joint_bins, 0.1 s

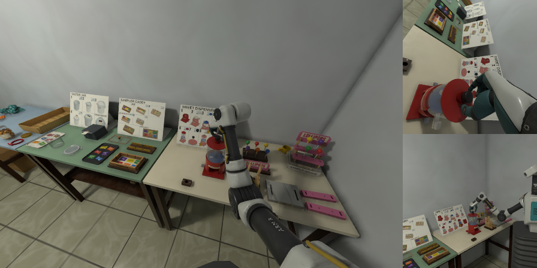R joints 46 8 95 18 -100 -33, 606 -266 254, 14 -21 -97, 84 55 0, 23, tips 15 20 124, 15 73 125, 7 43 74, -10 40 65, -22 39 59. Torso joints 364. Base. Camera 91 -27 681, 78 -22 -59, -27 -96 1

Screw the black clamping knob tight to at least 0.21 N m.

127 140 127 161 129 96 60 128 128 128 128 128 128 128 128 128 128 128 128 128 128 128 128 128 128 128
